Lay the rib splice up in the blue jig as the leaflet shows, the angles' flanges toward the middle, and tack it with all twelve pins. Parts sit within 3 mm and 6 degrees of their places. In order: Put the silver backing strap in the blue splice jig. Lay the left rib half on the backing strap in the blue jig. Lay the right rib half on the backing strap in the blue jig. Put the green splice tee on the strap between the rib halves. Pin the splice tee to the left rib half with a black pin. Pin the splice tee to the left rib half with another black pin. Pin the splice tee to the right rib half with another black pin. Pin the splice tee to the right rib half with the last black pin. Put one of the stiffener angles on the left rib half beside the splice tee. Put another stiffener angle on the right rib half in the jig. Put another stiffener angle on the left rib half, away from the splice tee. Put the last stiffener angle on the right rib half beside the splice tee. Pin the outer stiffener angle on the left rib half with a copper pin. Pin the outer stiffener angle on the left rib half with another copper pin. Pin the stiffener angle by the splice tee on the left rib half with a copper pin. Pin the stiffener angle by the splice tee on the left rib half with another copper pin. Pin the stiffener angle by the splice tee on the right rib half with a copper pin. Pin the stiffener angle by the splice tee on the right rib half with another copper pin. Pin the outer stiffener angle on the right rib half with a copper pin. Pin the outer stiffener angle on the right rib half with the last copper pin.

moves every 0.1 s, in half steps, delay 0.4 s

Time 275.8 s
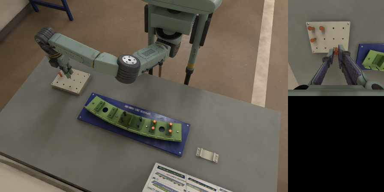C560 R395708404499600500594501465012e477664377

R582502425500504498500
R578500427500506498500
R578500427500506498500
R580500425
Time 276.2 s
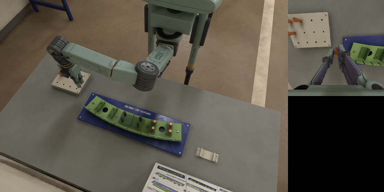C560 R414708387499600500592500461012e501664366

R580502425500504498500
R580504427500506498500
R576510431
R556522448500502500500
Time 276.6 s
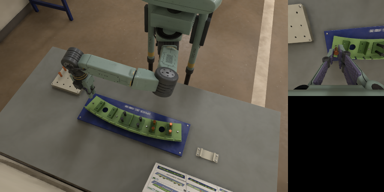C560 R431708372500600500591500458012e519666362

R539530463
R517524483
R504514494
R500506500
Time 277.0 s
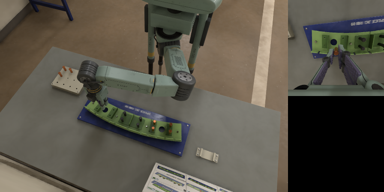C560 R447710358500600500589500455012e535671361

R500504500
hold
hold
hold
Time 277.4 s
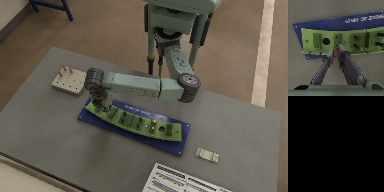C560 R449714356500600500589500455012e537673360

R500502500
R500506502
R502510502
R502512500
R502512500
R500512500
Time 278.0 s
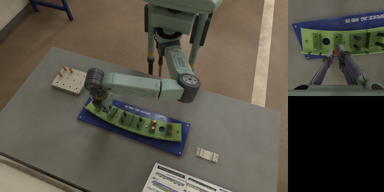C560 R449714356500600500589500455012e537673360

R500510500
R500510500
R500512500
R500512500
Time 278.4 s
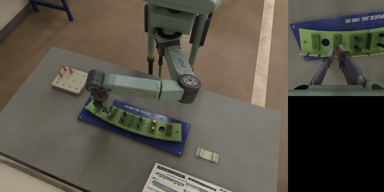C560 R450717356500600500589500455012e538675360

R500512500
R500512500
R500510500
hold
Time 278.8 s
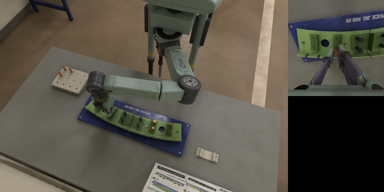C560 R449719356500600500589500455012e538676360

hold
R500502500500500500510
R500500500500500500511
R500498500
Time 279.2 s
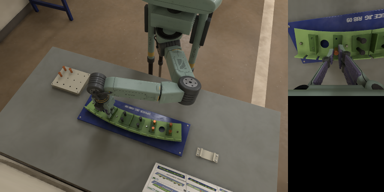C560 R449721356500600500589500455012e538677359

hold
hold
hold
hold
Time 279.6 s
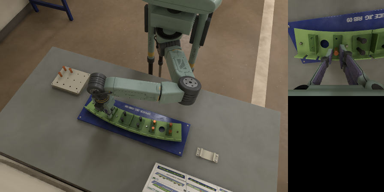C560 R449721356500600500589500455024e538677359

R500476502
R494456506
R471458533
R444474564500498500500
R429490580
R427498582500496500500e422476509
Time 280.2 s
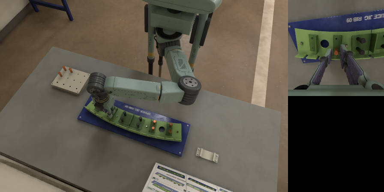C560 R449718356500600500589500455024e538674360

R429500582500494500500
R429498582500494500500
R427500586502496500500
R427500582502496502500
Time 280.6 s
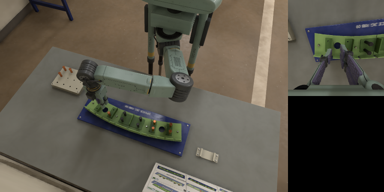C560 R439713367500600500590500456024e527671360

R427500582500496502500
R429500582500494502500
R429500584
R429500582500496500500
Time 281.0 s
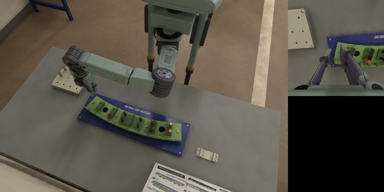C560 R423713385501600500591499459024e509666363

R427500582500496500500
R427504582500494502500
R431510580
R434518574500498502500
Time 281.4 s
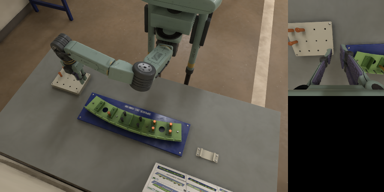C560 R405713405500600500593500463024e485664372

R458536549
R483548519
R496544500
R500532500
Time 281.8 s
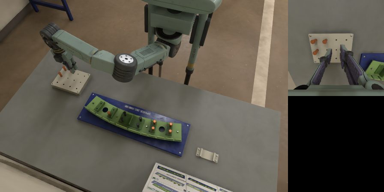C560 R390714422501600500594499466024e468665384

R502516500
hold
hold
hold
